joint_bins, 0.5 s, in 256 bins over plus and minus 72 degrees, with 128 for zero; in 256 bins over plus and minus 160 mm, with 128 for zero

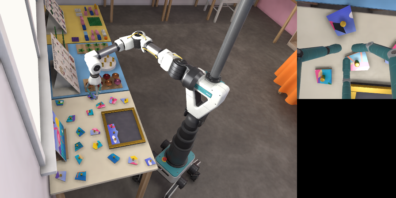R joints 107 103 -117 89 -93 78 41, 329 -630 57, 0 1 -100, -60 80 1, 22, tips 0 -17 200, 15 9 199, -15 9 200. Torso joints 331. Base. Camera 1061 311 1328, -58 -39 -72, -67 72 16

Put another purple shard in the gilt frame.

128 128 124 119 131 124 119 32 128 128 128 128 128 128 128 128 128 128 128 128 128
